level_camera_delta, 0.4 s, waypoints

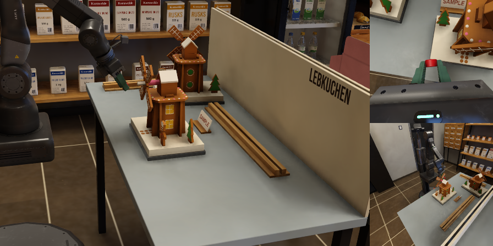R -191 604 1675, 43 86 26, 52 0 -85, 25. Base. Camera 775, 2 40 91, 100 -4 0

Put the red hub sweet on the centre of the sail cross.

R506452385500526500498 B500500500
